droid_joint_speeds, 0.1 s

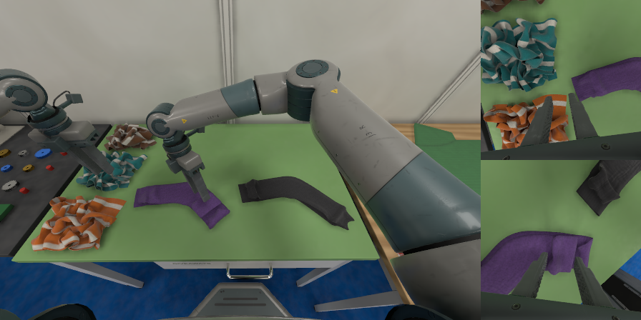R joints 95 -8 -103 88 -72 87 -41, 441 133 863, -21 -21 -96, -68 -67 29, 50. L joints 116 75 -115 118 99 -84 41, 480 431 937, 1 -8 -100, 0 -100 8, 30. Torso joints 647. Base. Head 0 48. Camera 134 4 1371, 67 0 -75, 0 -100 0

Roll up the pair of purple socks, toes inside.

[0.00, 0.08, 0.04, 0.12, -0.06, -0.09, 0.03, 0.61, 0.00, 0.00, 0.00, -0.01, 0.00, 0.00, -0.01, 0.77, 0.000, 0.000, 0.000, 0.00, 0.00, 0.00]
